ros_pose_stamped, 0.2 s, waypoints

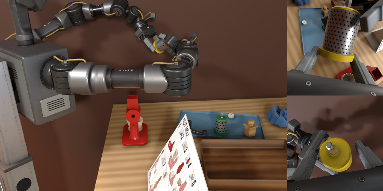R 639 -218 439, 40 92 0, 65 -28 -71, 80. L 626 -162 405, 9 -71 -70, -98 -17 5, 64. Base. Camera -409 -1165 769, 62 67 -40, 72 -69 -4
right_pose: {position: {x: 0.6389, y: -0.2183, z: 0.4389}, orientation: {x: -0.694, y: -0.131, z: -0.400, w: 0.585}}
right_gripper: {position: 0.0796}
left_pose: {position: {x: 0.6263, y: -0.1621, z: 0.4048}, orientation: {x: 0.713, y: -0.586, z: 0.280, w: 0.264}}
left_gripper: {position: 0.0643}
base: {forward: 0.0000, left: 0.0000, turn_left: 0.000}

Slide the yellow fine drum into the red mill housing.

right_pose: {position: {x: 0.6359, y: -0.2261, z: 0.4386}, orientation: {x: -0.694, y: -0.131, z: -0.400, w: 0.585}}
left_pose: {position: {x: 0.6261, y: -0.1620, z: 0.4051}, orientation: {x: 0.713, y: -0.585, z: 0.281, w: 0.265}}
left_gripper: {position: 0.0543}
